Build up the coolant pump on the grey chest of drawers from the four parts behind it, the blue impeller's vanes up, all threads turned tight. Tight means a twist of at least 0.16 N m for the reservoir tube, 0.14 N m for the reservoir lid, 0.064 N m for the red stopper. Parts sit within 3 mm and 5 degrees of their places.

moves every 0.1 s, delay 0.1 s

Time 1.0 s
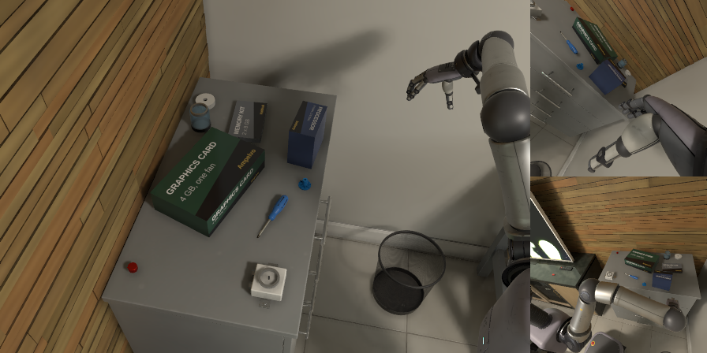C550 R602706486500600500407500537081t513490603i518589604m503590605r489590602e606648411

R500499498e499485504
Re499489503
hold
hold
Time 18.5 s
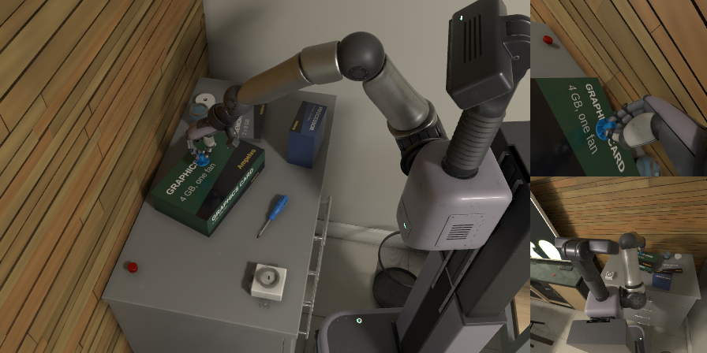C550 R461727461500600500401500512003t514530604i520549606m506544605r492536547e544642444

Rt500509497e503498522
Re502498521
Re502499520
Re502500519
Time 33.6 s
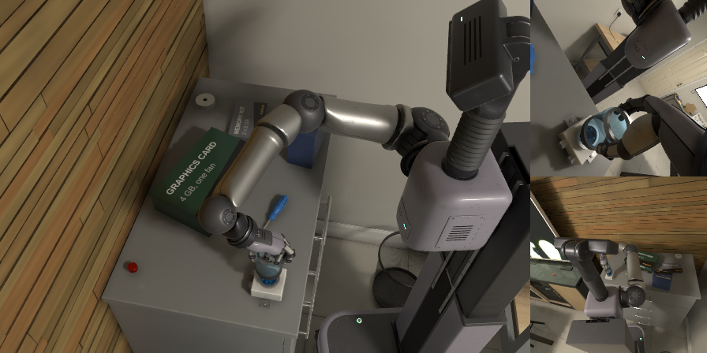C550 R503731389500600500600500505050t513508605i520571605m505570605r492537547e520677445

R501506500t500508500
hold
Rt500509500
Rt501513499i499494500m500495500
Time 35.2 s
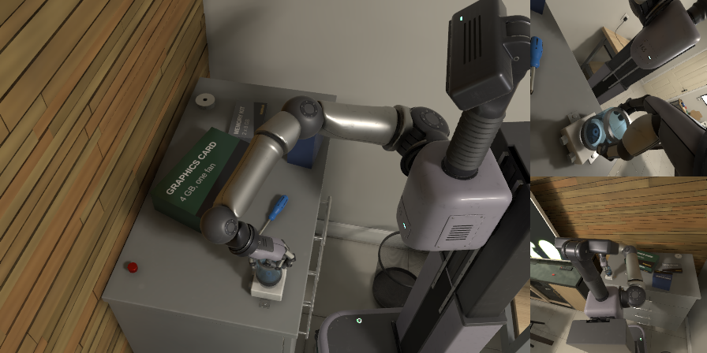C550 R503735388500600500600500510051t512507604i520571605m506570605r492537547e519679443

R501506500t501512499i499494500m500494499
R501506500t501514499m500493499
R501507499i499493500
R501507499
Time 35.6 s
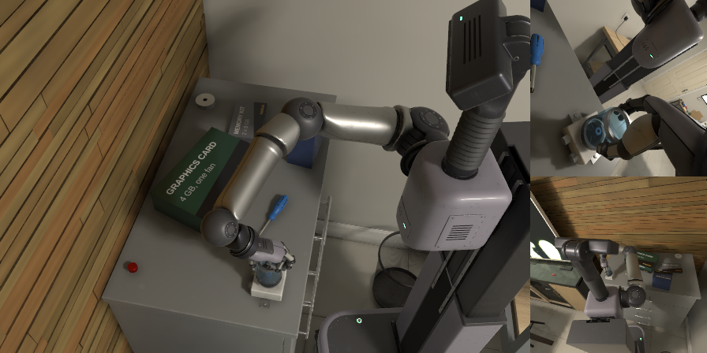C550 R503737388500600500600500510051t513508605i520571606m506570605r492537547e519680443

R501506499
R501506500t501513499
hold
hold
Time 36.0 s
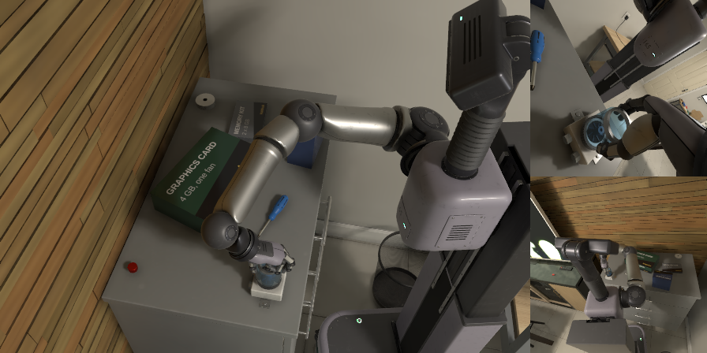C550 R503739388500600500600500510050t513508605i520571606m506570605r492537547e519681442

hold
Ri500494500m500494499
R502500499e502493497
Re506482491
Re510473485
Re513470481
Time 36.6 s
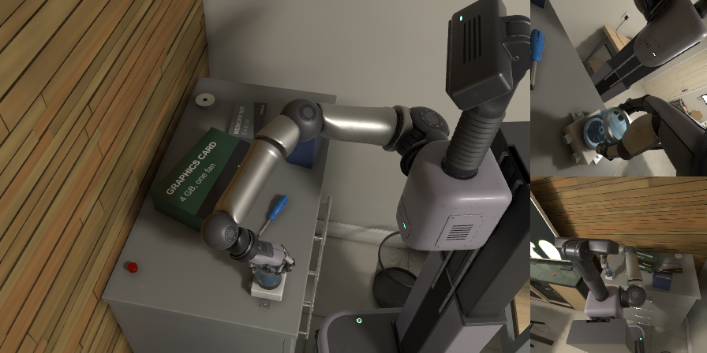C550 R503739388500600500600500510050t513507605i520571606m506570605r492537547e519680442

Re515471478
R501500500e517473475
Re518475473
Re519478471
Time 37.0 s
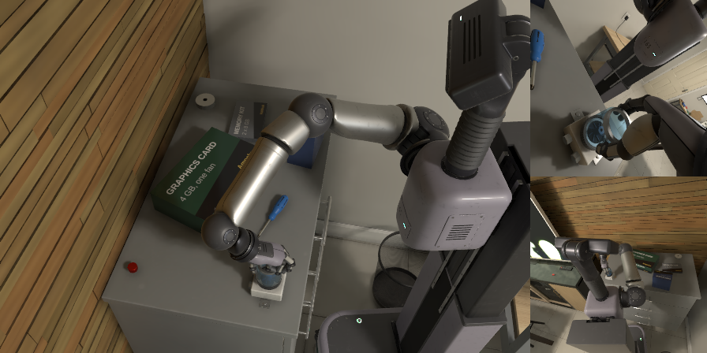C550 R503739388500600500599500510050t513507604i520571606m506569605r492537547e524671435

R501500500500509501500
R501500500500520501500
R500500500500539500500
R500500501500556500500
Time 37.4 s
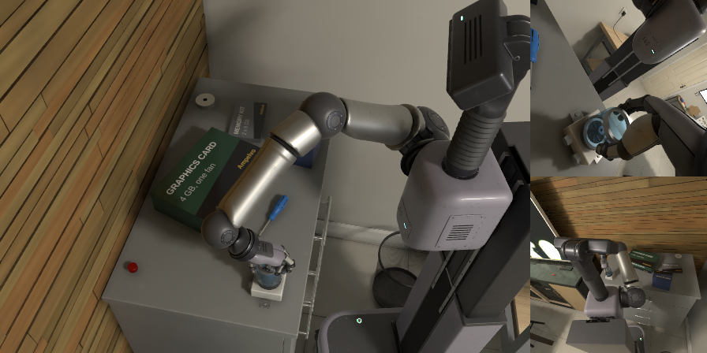C550 R503739388500600500600500503050t513507604i520570606m506569605r492537547e528665429

R501500501500570500500
R501500501500577500500
R502500501499580500500
R502500501499580500500t503512499i499496499m499495499
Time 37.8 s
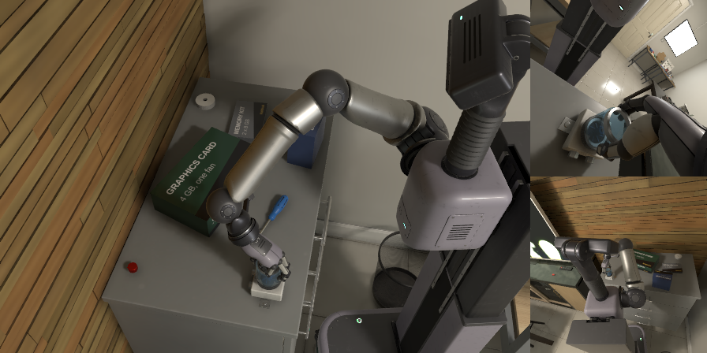C550 R502739388499600500581501441050t512507604i520570606m506569605r492537547e530657440

R503499501499581500500m499496499
R503499500500581499500
R503499500500581499500t504511500i499497500m500497500
R504499500500581499500i500498500
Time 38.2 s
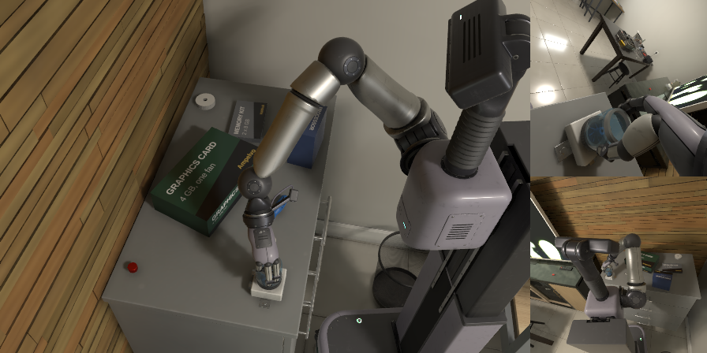C550 R502739388499600500508500400051t511506604i520570605m505569605r492537547e538647449

R504499500500580500500t504510500m501498500e526481485
R505499500500580500500t504511499m501497499
R505500500501580500500t504513499i500497500e526489456
R504500499501580500500m500496499e516497455
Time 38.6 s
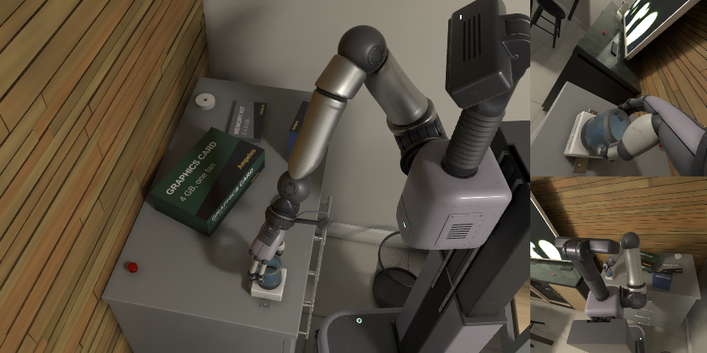C550 R502739389500600499429500430051t511506604i520570605m505569605r492537547e547640446

R504499498501581501500t505511500e500507461
R504499498500581500500t505510500e489516466
R504500498500580500500t505509500m500496500e480524469
R504500496500580499500t504510500e473532472
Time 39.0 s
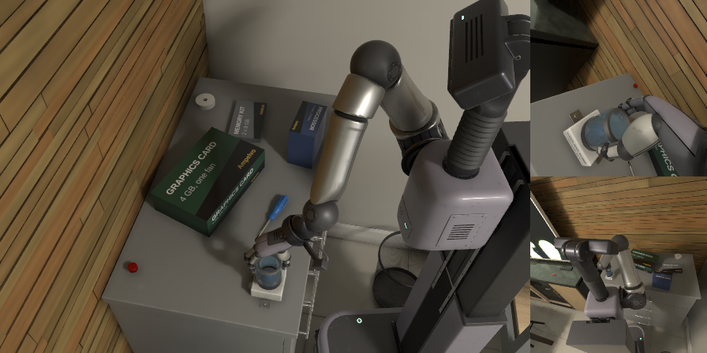C550 R502739389499600499400499509051t512507604i520571605m505570605r492537547e549641433

R504499495500580499500t503512499i499496500e466539477
R504499495500580499500m500496499e462545483
R503499496500580499500m500495499e465546485
R502500496500580499500t502509500e470545488
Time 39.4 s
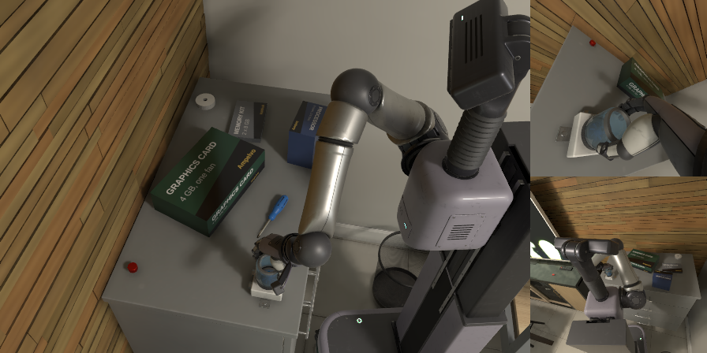C550 R503740389499600499442500582051t513508604i519572605m505571605r492537547e540651426

R501499496500580500500t502508500e472544494
R501499497500580500500t501507500e474540501
R500499497500580500500t501508500i500494500e474538511
R500500498500581499500t500511499i500493500m501493499e475533521
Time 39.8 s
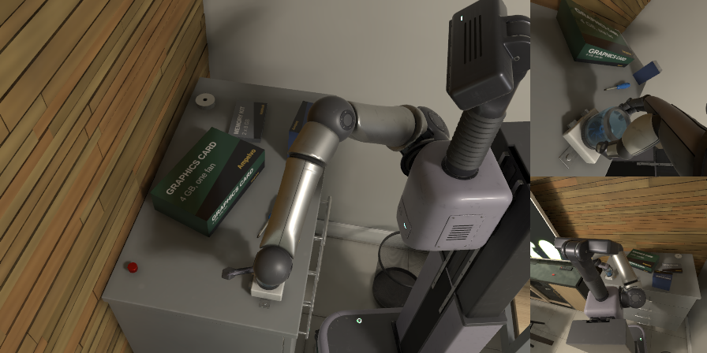C550 R503740388499600500524501597051t514508605i519572605m505571605r492537547e530664424

R500500499500580499500t500513499i499492500e476529533
R500500499500580499500i499492500e477526547
R500500500500580500500t499512499i499493500e478527561
R500499501500580499500e482529572
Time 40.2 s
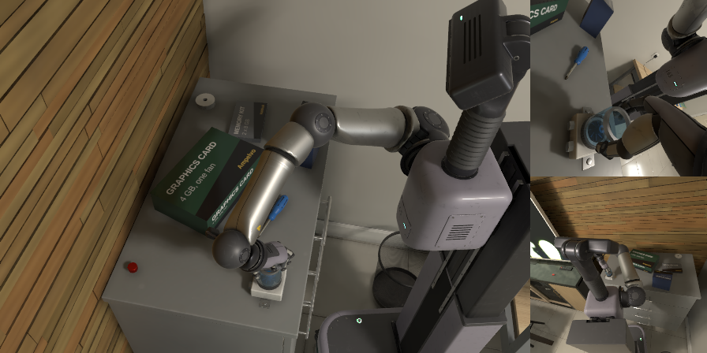C550 R503740388499600499590501545050t514508605i520571605m506570605r492537547e523674432

R500499501500574499500t499512499i499494500m500495499e490521570
R500499501500563499500t500511500i499496500e497516562
R501499500500544500500t501505500i500498500m500498500
R501499499500523500500t502500500i500501500m500499500
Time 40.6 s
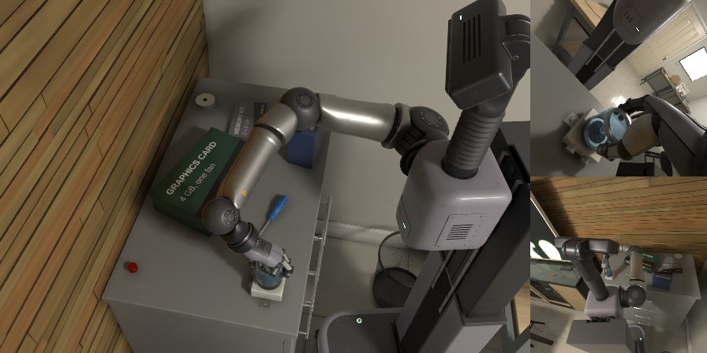C550 R503740388500600500594500467051t511507604i520571605m506570605r492537547e519681453

R502499499500502500500t502498500i500502500m500501500
R502499499500485500500t502497500i500503500m500503500
R502500499500465501500t502497500i500504500m500504500
R501500499500447501500t501495500i500505500m500506500r500499503
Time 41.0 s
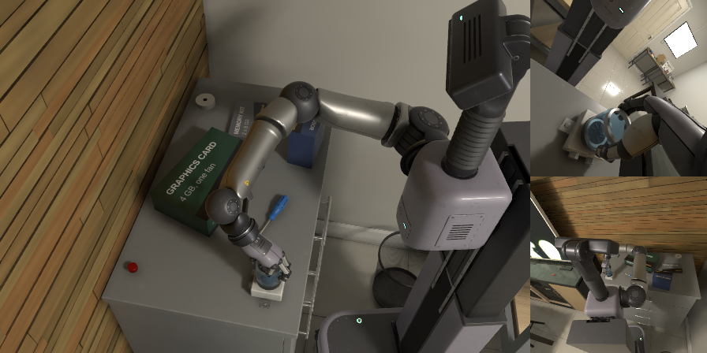C550 R503740388500600500589500454055t512504604i520573605m506571605r492537547e519682457

R502500498500433500500t500497500m500505500r500498505
R502499498501426500500r500498505
R502499498501423500500r500499505e508494450
R503498498501422500500r500499504e513479455
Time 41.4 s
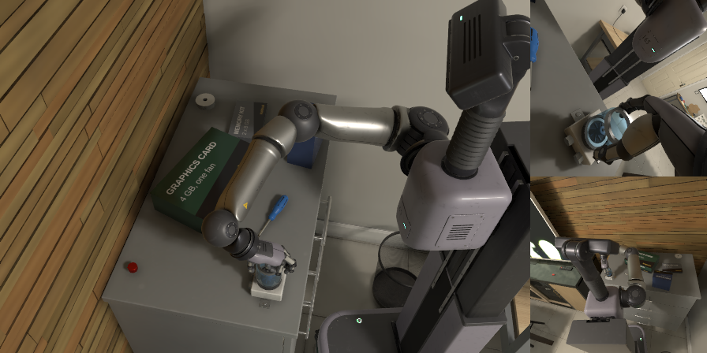C550 R503740388499600499599501515064t513501604i520577605m506577605r492535551e518684443

R502498499501421500500e517468463
R502498500501421499500e519462472
R502499501501421499500r500500501
R502499502502422499500e515465498
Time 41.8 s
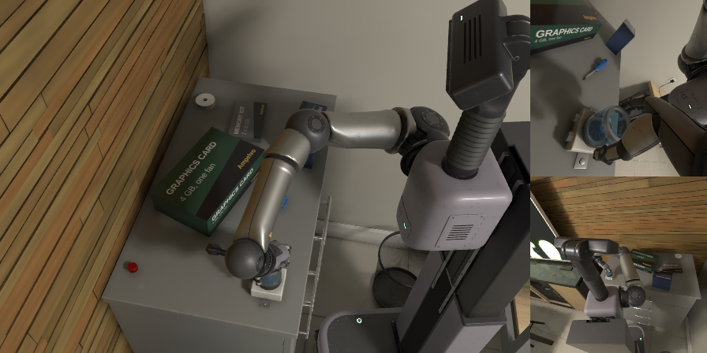C550 R503740387499600499555501584065t513500604i520578605m506578605r492534555e522677431

R502499502501422500500
R501499502501421500500
R501499501501421500500
R501499501501421500500
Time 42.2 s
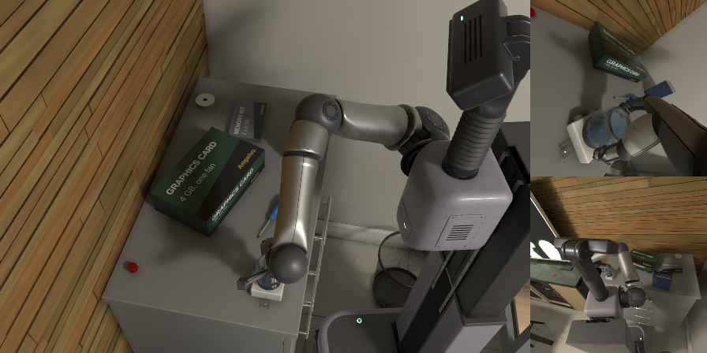C550 R503740388500600499474501596065t513500604i520578605m506578605r492534555e526666432

R501499500501421500500
R502499500501421500500
R502499500501421500500
R502499500500422500500
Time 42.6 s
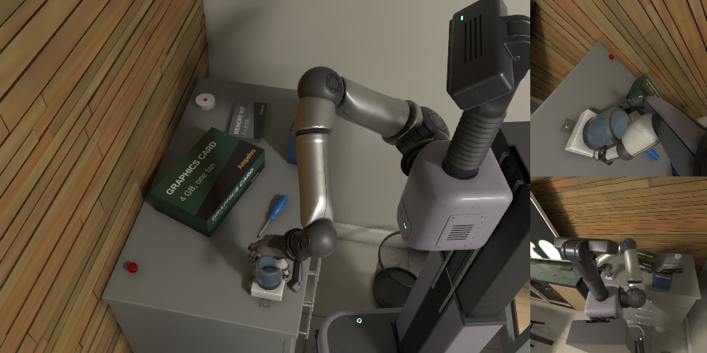C550 R503740388500600500410500544065t513500604i520578605m506578605r492534555e528660445

R501499500500422500500
R501499500500422500500
R501499500500428501500
R500499500499438501500t500502500i500499500m500498500e506512537
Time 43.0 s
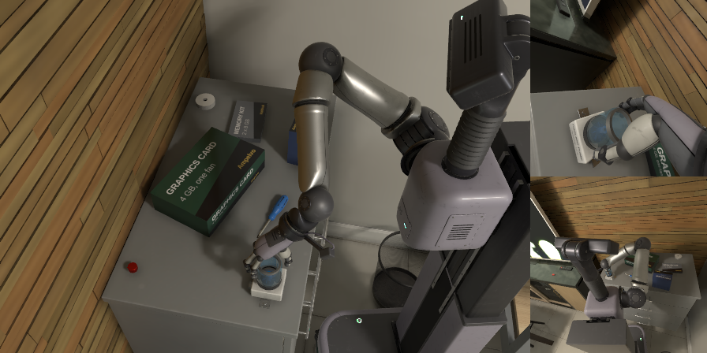C550 R503740389502600501408502462065t513500604i520578605m506578605r492534555e529661465

R499498499499453502500t500505500i500496500m500495500
R499498498498468501500t500505500i500496500
R499498498499481501500t500505500i500496500m500495500
Rt500505500i500495500m500501500
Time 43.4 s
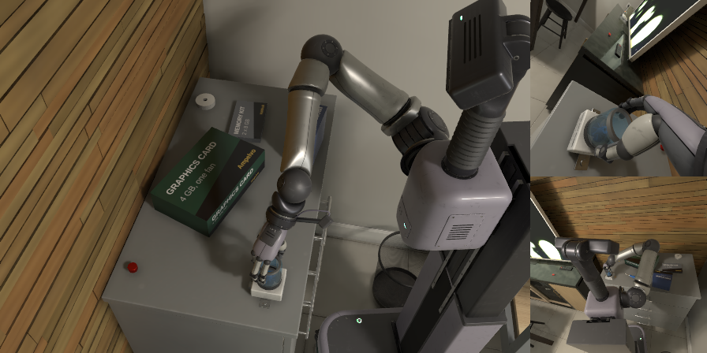C550 R503740389500600501443501418058t513504604i520574605m506574605r492534555e531664474

R501499499i500499500m500499500
Rt500510500i500496500m500495499r500500498
Rt501517499i500492500m500491499
Rt501519498i499491500m500491499r500500497
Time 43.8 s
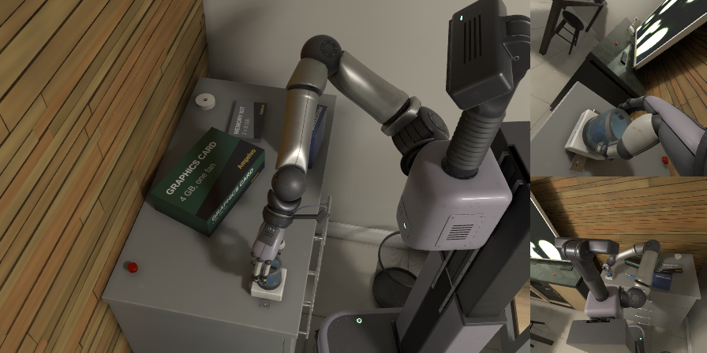C550 R503740389500600500450500413052t513508605i520572605m505573605r492534554e531665475

Rt501520497i499489499m500489498
Rt501520497i499489499r500500498
Rt501519497r500500498
R501500499500508500500t501518498m500490499r500500498
R502500499500520500500t501517498i500491500m500491499r500500498
R502500499500537500500t501515498i500492499m500492499r500500498e498493486
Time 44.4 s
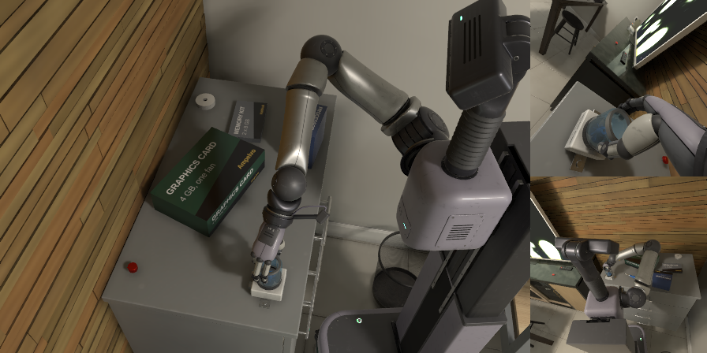C550 R503740389500600500449500414051t512508605i520571605m506572605r492534551e531664475

R502500499500553500500t501514499i499493500r500501498
R502500499500566501500t502513499m499492499e491494462
R502499499499573501500t503511499i499493500m499493499r500501499
R502499499499576502500t502510499r500501499
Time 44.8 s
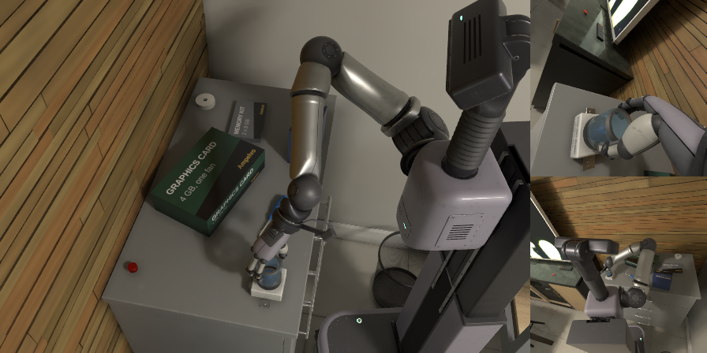C550 R503740389501600501415502447051t512509605i520572605m506573605r492535548e530662468

R502499499500577502500t502511499m500492499
R502500499501578501500t501512499i499492500r500501499
R503499499501578501500t501514498m500492499
R503499499501578501500
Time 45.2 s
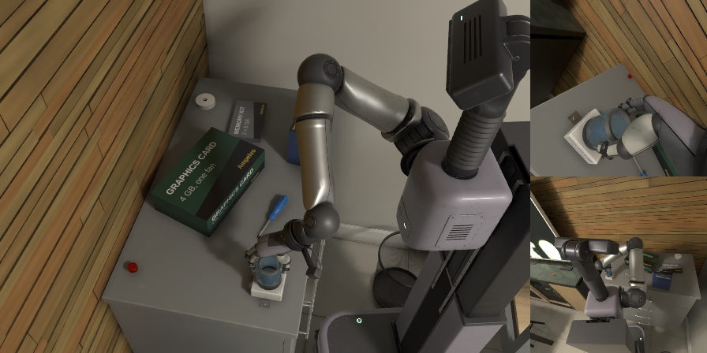C550 R503740389501600500403501526051t513508605i520572605m505572605r492536547e528660450

R503500499500577501500
R503499498500577500500t500513499
R503499498500577500500
R503500498500577500500t499512499m500493499
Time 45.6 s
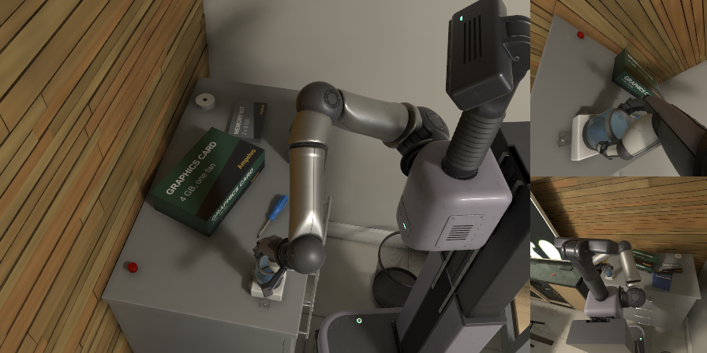C550 R503740388500600500455500589051t514509604i520572605m505572605r492536547e527665434

R503500498500577500500t499511499
R503500498500577500500
R502499498500577500500m500494499
R502500498500577500500
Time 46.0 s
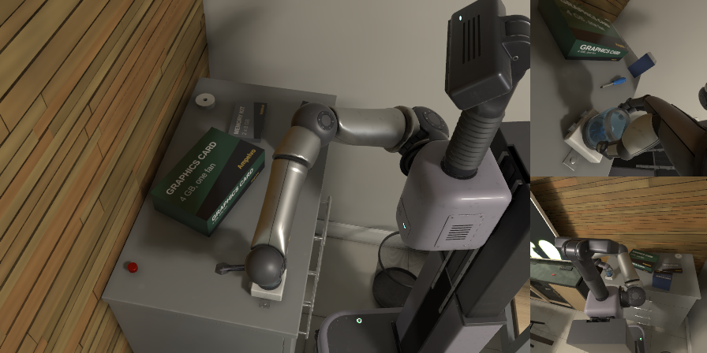C550 R503740388499600500536500593051t514508604i520572606m506572605r492536547e524673429

R502500499500577499500
R501500499499577499500e489508541
R501500499499578500500t497513499i499494500m499495500e487512554
R501500499499578500500e489517567
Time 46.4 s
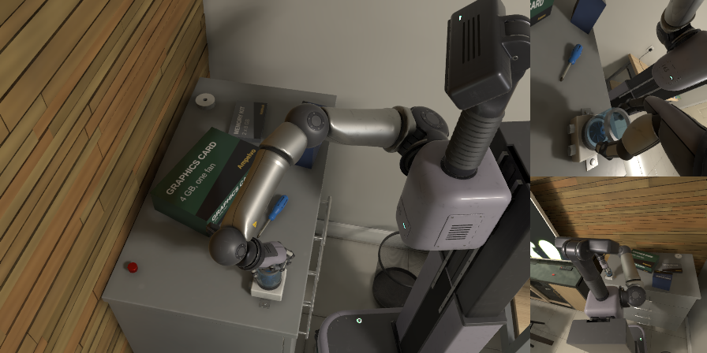C550 R503740388500600500593500537051t514507604i520571606m506571605r492536547e521677435

R501500499499578500500e495514573
R501500499499578500500e502510574
R501499499499578500500
R501499499499578500500
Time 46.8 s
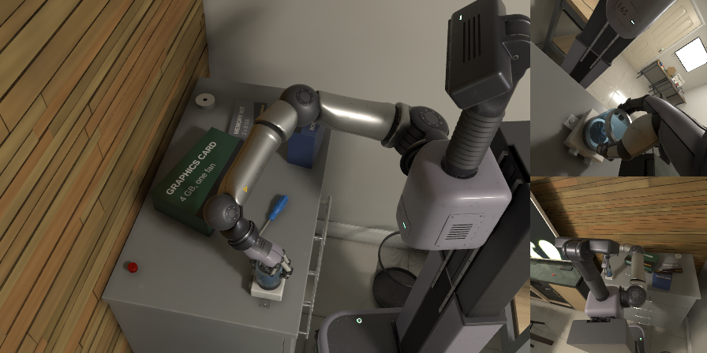C550 R503740389499600501590501456051t512507604i520571606m505571605r492536547e519681456

R501499499498578501500
R501499499498574500500
R502499498498567500500t501514499
R501499498498556500500e531436484
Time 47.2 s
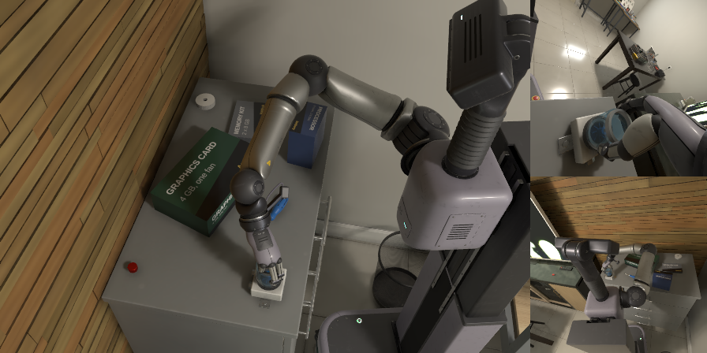C550 R503740389499600502528502404051t510508604i520571606m505572605r492536547e525673472

R501499498498545500500t507513499m500493499
R500499499498532500500
R499499500499519500500t511513500
R499499500t511512500i499496499m499494499
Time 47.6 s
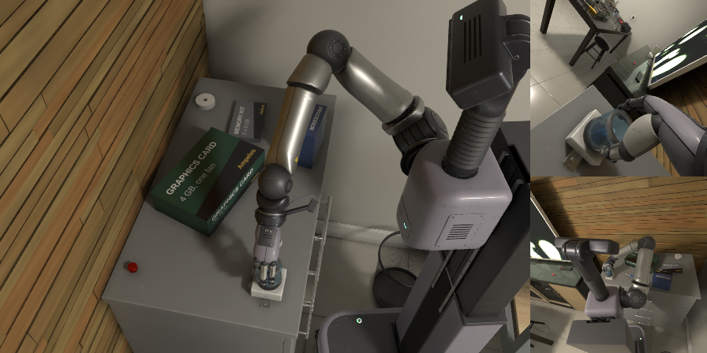C550 R503740388500600500476500403051t507508604i520570606m506572605r492536547e534655467

Rt511511500i498497499m498494499
R500500500500498500500
hold
R501500499
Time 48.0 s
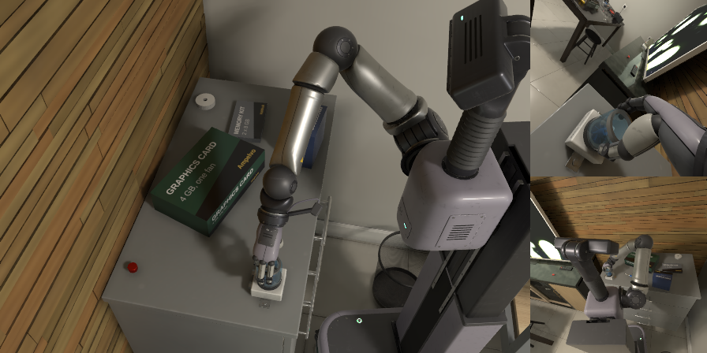C550 R503740389500600500470500405051t510508604i521571605m506572605r492536547e536652464

R501500499500500500500
hold
R501499499t504505500i499498500m500497500
Rt500501500i501500500m501500500
R501492499t500499500i500502500m500502500
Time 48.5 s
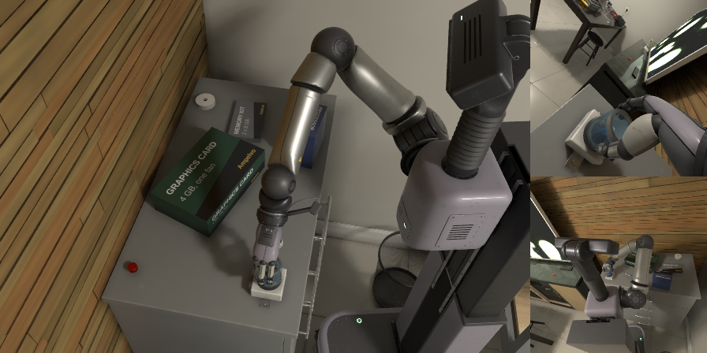C550 R503740389500600500472500404052t511507604i520571605m505573605r492536547e535654466

R501481499t500497500i500503500m500503500
R500469503500491500500t501496500i499504500m500504500
R499463512501473500500t501494500i500505500m500504500r500499502
R494465531501454500500t501493500i500507500m500506500r500499504
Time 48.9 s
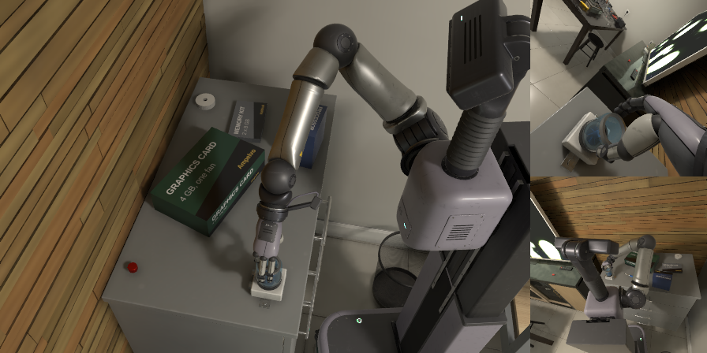C550 R503734389500600500476500403059t511504604i520575605m506577605r492536547e536653468

R488473555500439500500m500504500r500499504
R484482574499433500500t501497500m500502500r500499505
R484490586499432499500r500499504
R485495590499434499500r500499503
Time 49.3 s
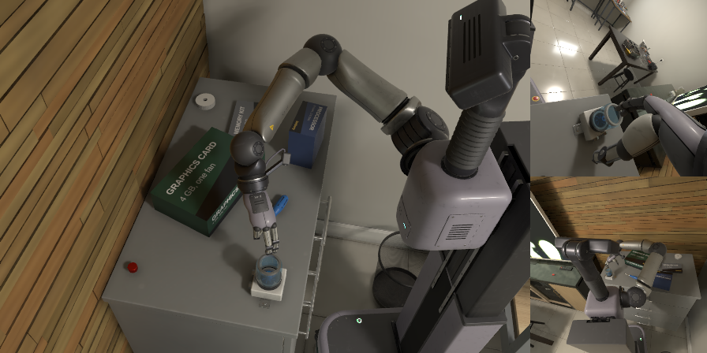C550 R500726405499600501536501407071t512498604i520581605m506581605r492534553e532669483

R485497591500436498500r500500502
R484499591500437498500
R483499590500438499500r500500501
R482499590501439499500e499499498
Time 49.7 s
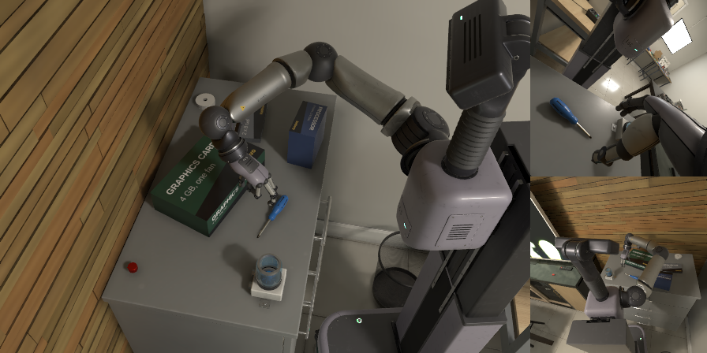C550 R495726433499600500587501451071t512498604i520581605m506581605r492534555e531677487

R480499589501440499500e502483493
R478498589502441499500e505471489
R476497588502442499500e507468488
R473496588502443500500e508470489
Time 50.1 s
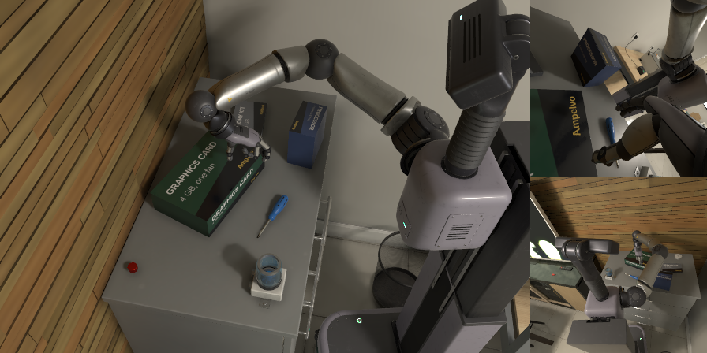C550 R488726461499600498599501513071t512498604i520581605m506581605r492534556e532675486

R470496589502443500500e509473491
R468496589502443500500e509477494
R466496589502443500500e510486502
R465496588503444501500
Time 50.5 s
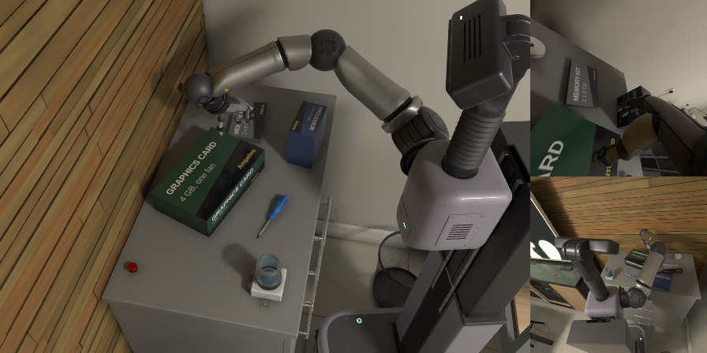C550 R479726488500600498574501567071t512498604i520581605m506581605r492534556e534666483

R464497588502444501500
R464499587502444501500
R464502587502442501500
R465511584502440501500
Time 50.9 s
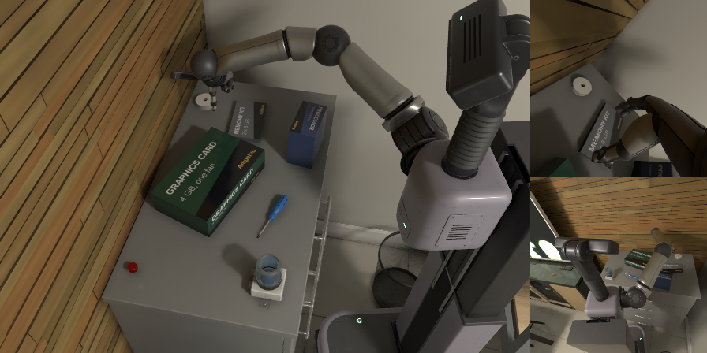C550 R468726515501600497524502597071t512498604i520581605m506581605r492534556e537667488

R466524579502437502500
R472538567503439502500
R479550550503446503500
R488551532503458503500
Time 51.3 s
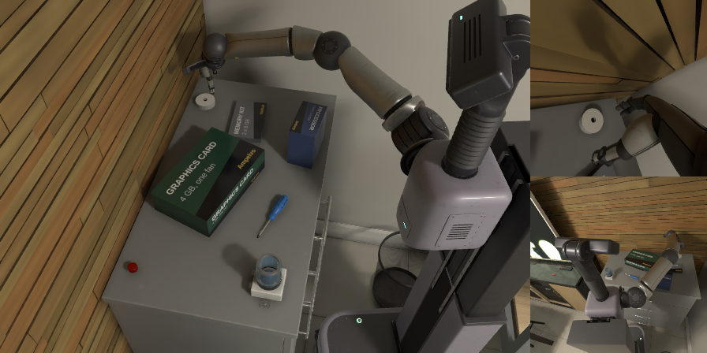C550 R459735539502600497461503592071t512498604i520581605m506581605r492534556e540677497

R494542517502471502500
R497528507502483502500
R499517502
R500509499
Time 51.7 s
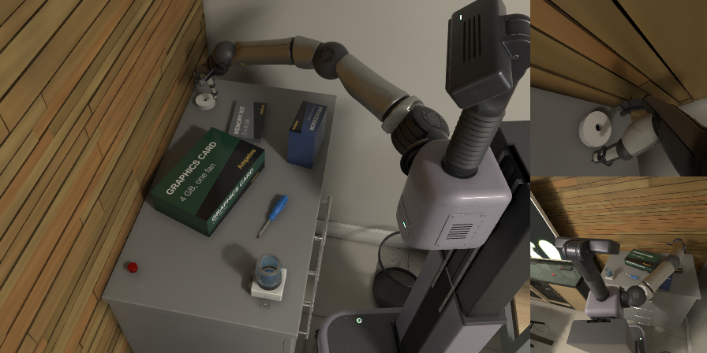C550 R456748545501600500434501575071t512498604i520581605m506581605r492534556e541687501

hold
hold
hold
hold
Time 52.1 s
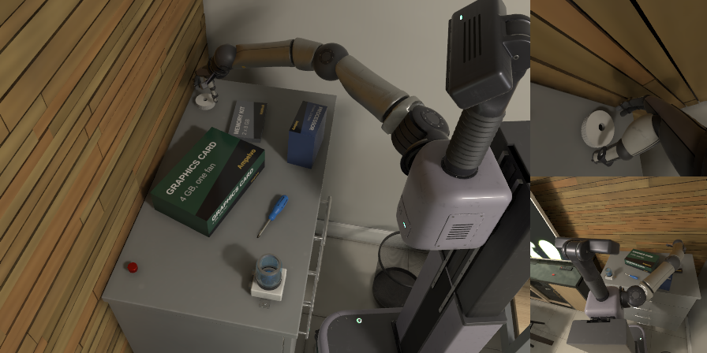C550 R456750545500600500433500574071t512498604i520581605m506581605r492534556e541688501

R498499498t500501500i499499500
R497500497t500506501i499496501m500497500r500500499
R496504496t500502500i500498500m500498500r499500500
R496507496t500506501i500496501m500497500r500500499
R498512497t500499500i500501500m500499500r500500501
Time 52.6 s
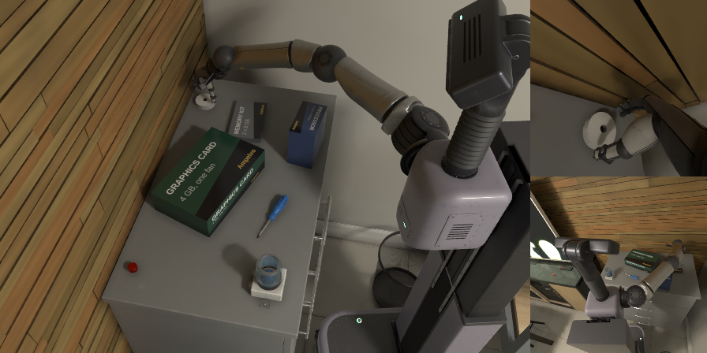C550 R455750545500600500433500574065t513501605i520578606m506579605r491534555e540689500

R500516498t500502500i500497500m500496500
R501515499t500505499i500492499m500495500
R501512499t500507500i500497500m500495500
Rt500503500i500496500m500495500
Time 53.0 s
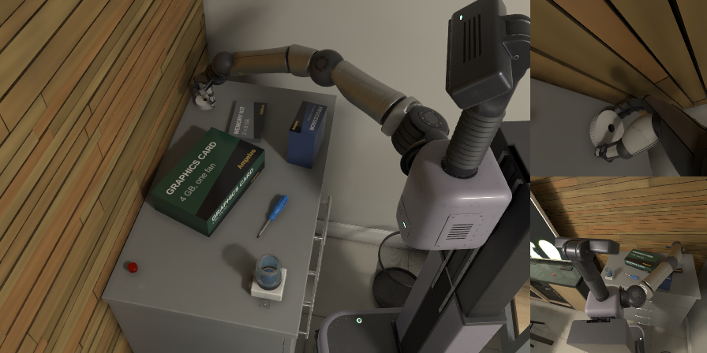C550 R455755544500600500433500574056t513505605i520573605m505574605r492534556e538691499

R501503499i500498500m500499500r500500499
Rt500508500i500493500m500496500r500500498
Rt501516499i499492500m500494499r500500497
Rt501517499i499491500m500493499
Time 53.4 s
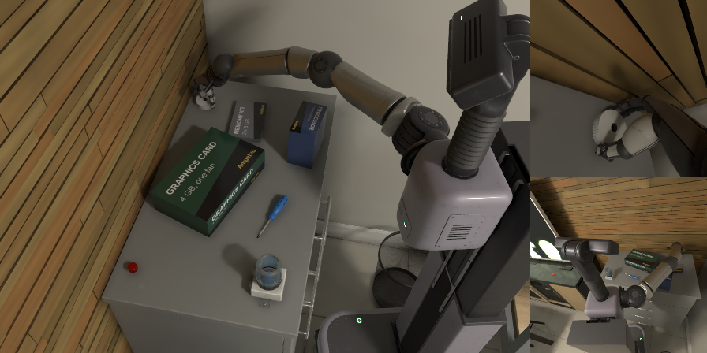C550 R455756544500600500433500574053t512506605i520571605m505572605r492534555e538692499

Rt501518498i499491499m500492499r500500498
Ri499490499r500500498
Rr500500498
R501499499r500500498
R501489499
R501475499r500500498
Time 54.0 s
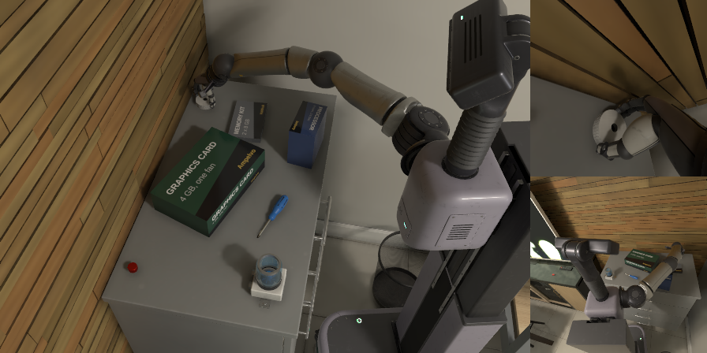C550 R455756544500600500433500574051t512507605i520571605m505571605r492534551e538692499

R501452498
R505433496
R514424490t502516499i499491500r500501498
R524427484
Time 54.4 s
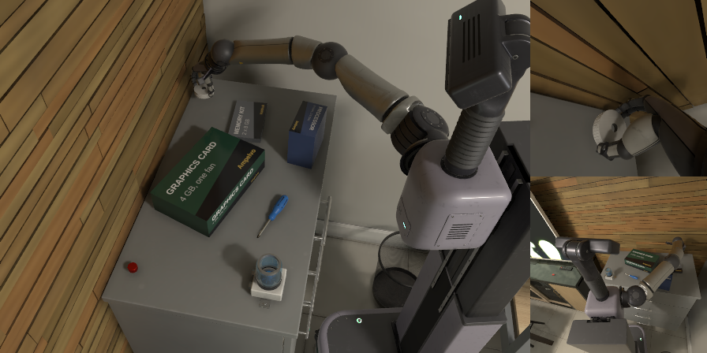C550 R455742544500600500433500574051t512508605i520571605m505571605r492534549e540687500

R538447475
R546471469e558479528
R541492471t501517498r500501499e549493524
R529505477
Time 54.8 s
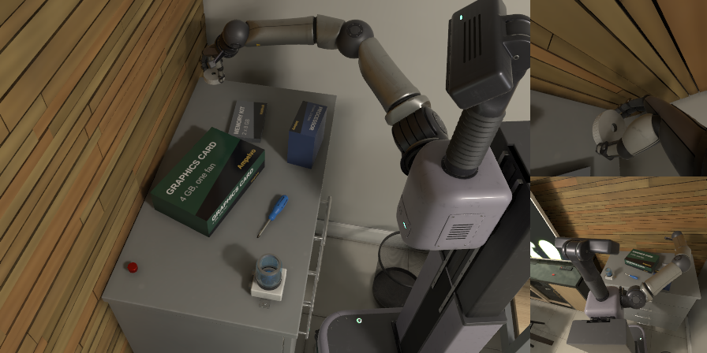C550 R466726537500600500433500574051t513507605i520571606m505571605r492535547e554676507

R515509486
R506508492
R502505496
hold
